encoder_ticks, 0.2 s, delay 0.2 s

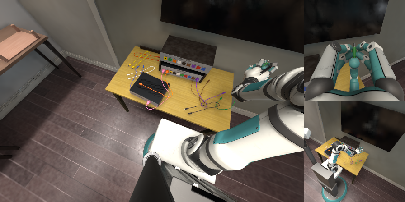R joints 19 11 137 6 -59 141, 623 -219 1200, 91 -41 2, -23 -54 -81, 20, tips 0 -22 147, 21 -7 147, 9 6 144, 12 -17 93, -9 -6 144. Torso joints 714. Base. Camera -2 209 1637, 39 16 -91, 37 -93 0
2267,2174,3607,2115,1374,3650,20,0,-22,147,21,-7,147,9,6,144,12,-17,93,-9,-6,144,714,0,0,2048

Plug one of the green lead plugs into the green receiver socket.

2274,2043,3581,2097,1530,3652,5,0,-23,146,21,-7,147,-3,-2,135,12,-17,94,4,2,135,714,0,0,2048
